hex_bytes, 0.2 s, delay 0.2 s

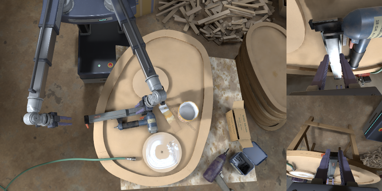R -433 1355 239, 52 85 9, -17 0 98, 21. L -35 1359 310, -50 86 -11, 16 -3 -99, 29. Camera 1432, 0 96 28, 100 0 0

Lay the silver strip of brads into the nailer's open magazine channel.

800800800800800800BC48178028398018937FEC38
